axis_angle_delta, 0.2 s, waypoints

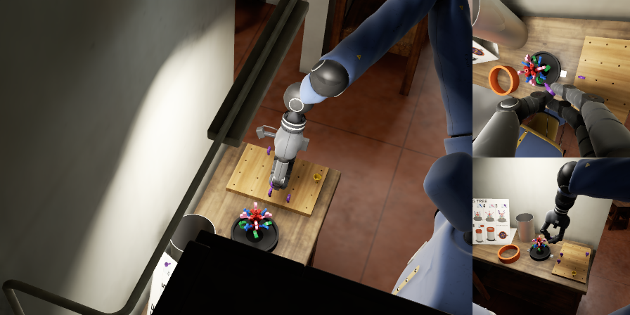R 548 -48 154, 1 28 -96, 26 -93 -27, 0, tips 0 -7 175, 15 8 178, -15 2 175. Camera 110 1013 1655, 30 -56 -78, -87 -49 2

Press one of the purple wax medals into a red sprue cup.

position: -0.3 2.4 -1.0; rotation: 0.76 0.28 -0.59 2.9; thumb: 0.0 2.2 -1.2; index: 0.0 -2.2 -1.2; middle: 0.0 -1.4 -0.7
